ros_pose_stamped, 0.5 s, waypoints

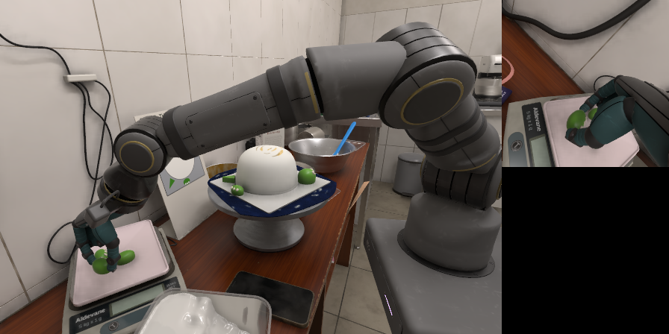R 626 198 910, 2 10 -99, 98 -18 0, 18, tips 13 17 104, 13 59 105, 5 37 56. Base. Camera 324 469 1182, 20 -91 -35, -98 -20 -3
pose: {position: {x: 0.6263, y: 0.1980, z: 0.9098}, orientation: {x: -0.767, y: -0.640, z: -0.041, w: 0.032}}
gripper: {position: 0.0181}
thumb: {thumb_x: 0.0128, thumb_y: 0.0172, thumb_z: 0.1043}
index: {index_x: 0.0127, index_y: 0.0585, index_z: 0.1055}
middle: {middle_x: 0.0054, middle_y: 0.0373, middle_z: 0.0558}
base: {forward: 0.0000, left: 0.0000, turn_left: 0.000}

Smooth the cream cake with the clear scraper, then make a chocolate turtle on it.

pose: {position: {x: 0.6246, y: 0.1962, z: 0.9200}, orientation: {x: -0.774, y: -0.631, z: -0.039, w: 0.038}}
gripper: {position: 0.0029}
thumb: {thumb_x: 0.0130, thumb_y: 0.0228, thumb_z: 0.1036}
index: {index_x: 0.0138, index_y: 0.0529, index_z: 0.1046}
middle: {middle_x: 0.0054, middle_y: 0.0375, middle_z: 0.0556}
base: {forward: -0.0001, left: 0.0001, turn_left: 0.000}
